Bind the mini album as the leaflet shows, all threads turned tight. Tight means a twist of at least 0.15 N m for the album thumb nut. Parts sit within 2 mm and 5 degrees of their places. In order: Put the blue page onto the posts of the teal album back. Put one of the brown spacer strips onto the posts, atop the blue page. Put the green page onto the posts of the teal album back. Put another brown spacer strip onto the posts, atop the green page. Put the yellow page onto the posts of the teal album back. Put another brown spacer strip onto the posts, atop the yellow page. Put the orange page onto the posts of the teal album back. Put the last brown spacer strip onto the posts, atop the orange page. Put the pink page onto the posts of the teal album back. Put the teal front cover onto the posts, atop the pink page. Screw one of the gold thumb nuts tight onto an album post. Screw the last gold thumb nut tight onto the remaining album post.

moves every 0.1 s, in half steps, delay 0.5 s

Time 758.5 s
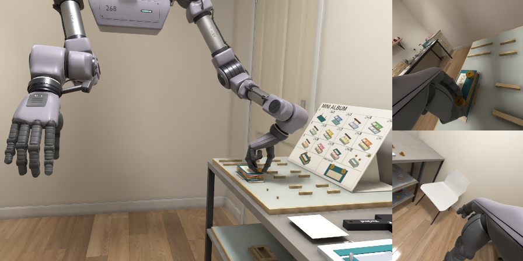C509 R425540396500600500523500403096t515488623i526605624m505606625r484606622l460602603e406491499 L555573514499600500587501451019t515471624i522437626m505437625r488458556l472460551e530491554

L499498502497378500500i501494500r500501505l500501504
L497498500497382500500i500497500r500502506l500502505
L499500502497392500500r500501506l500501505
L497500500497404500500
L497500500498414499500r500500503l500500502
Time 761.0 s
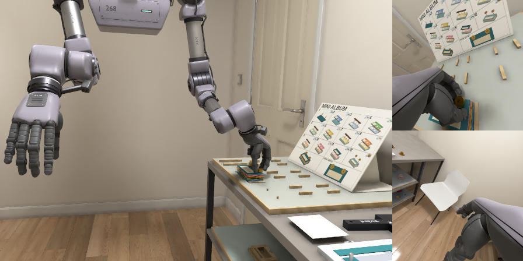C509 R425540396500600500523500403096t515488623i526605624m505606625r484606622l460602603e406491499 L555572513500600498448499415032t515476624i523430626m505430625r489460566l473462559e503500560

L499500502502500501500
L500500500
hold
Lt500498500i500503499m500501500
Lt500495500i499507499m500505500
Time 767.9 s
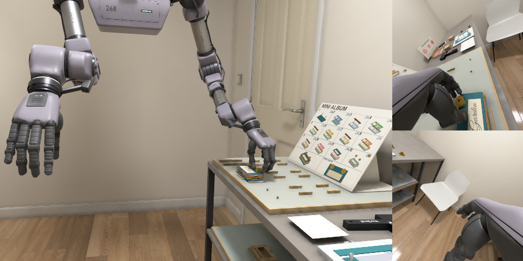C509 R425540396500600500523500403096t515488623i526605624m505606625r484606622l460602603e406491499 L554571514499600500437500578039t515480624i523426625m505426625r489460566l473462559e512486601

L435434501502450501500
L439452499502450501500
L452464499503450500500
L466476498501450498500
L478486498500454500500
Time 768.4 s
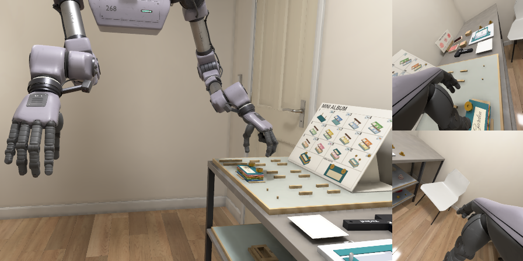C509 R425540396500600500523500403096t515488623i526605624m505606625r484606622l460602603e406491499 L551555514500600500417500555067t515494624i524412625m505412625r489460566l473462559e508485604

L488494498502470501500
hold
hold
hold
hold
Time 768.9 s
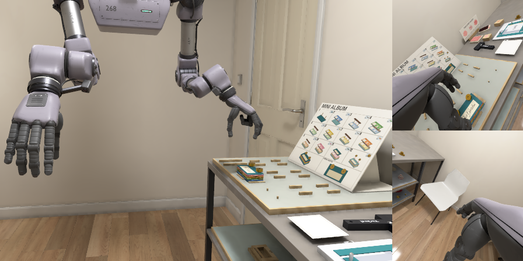C509 R425540396500600500523500403096t515488623i526605624m505606625r484606622l460602603e406491499 L538543514500600500401500513070t515496624i524411625m505411625r489460566l473462559e484493594

hold
hold
hold
hold
hold
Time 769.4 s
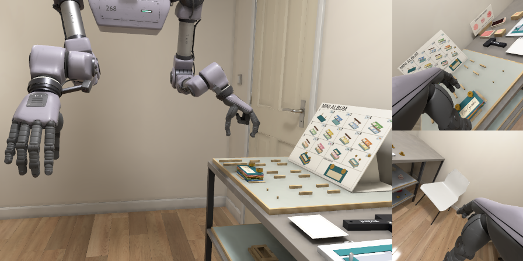C509 R425540396500600500523500403096t515488623i526605624m505606625r484606622l460602603e406491499 L536542514500600501400500500070t515496624i524411625m505411625r489460566l473462559e480495590

hold
hold
hold
hold
hold
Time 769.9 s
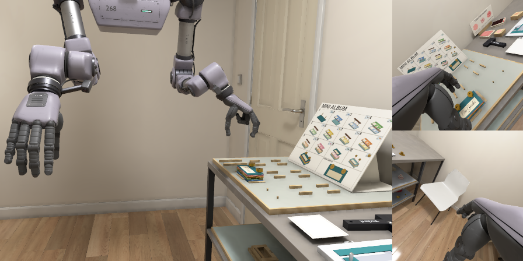C509 R425540396500600500523500403096t515488623i526605624m505606625r484606622l460602603e406491499 L536542514500600501400500500070t515496624i524411625m505411625r489460566l473462559e480495590

done
